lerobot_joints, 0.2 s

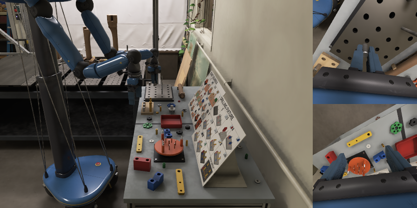R joints 1 28 87 0 -114 -1, 586 -228 257, 0 0 -100, 0 100 0, 94. L joints 29 17 77 1 -94 -71, 488 436 116, 0 -1 -100, 68 74 0, 15. Torso joints 845. Base. Camera 1051 -1411 798, -26 87 -41, 96 28 0
{"right_j1.pos": 1.4, "right_j2.pos": 27.5, "right_j3.pos": 86.6, "right_j4.pos": 0.0, "right_j5.pos": -114.1, "right_j6.pos": -1.4, "right_grip.pos": 100, "left_j1.pos": 28.7, "left_j2.pos": 17.5, "left_j3.pos": 76.6, "left_j4.pos": 0.6, "left_j5.pos": -94.1, "left_j6.pos": -71.1, "left_grip.pos": 16, "t1.pos": 845.0, "forward.pos": 0.0, "left.pos": 0.0, "turn_left.pos": 0.0}

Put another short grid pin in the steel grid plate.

{"right_j1.pos": 1.4, "right_j2.pos": 27.6, "right_j3.pos": 86.5, "right_j4.pos": 0.0, "right_j5.pos": -114.1, "right_j6.pos": -1.4, "right_grip.pos": 100, "left_j1.pos": 35.0, "left_j2.pos": 21.3, "left_j3.pos": 69.9, "left_j4.pos": 0.0, "left_j5.pos": -91.2, "left_j6.pos": -69.5, "left_grip.pos": 0, "t1.pos": 845.0, "forward.pos": 0.0, "left.pos": 0.0, "turn_left.pos": 0.0}
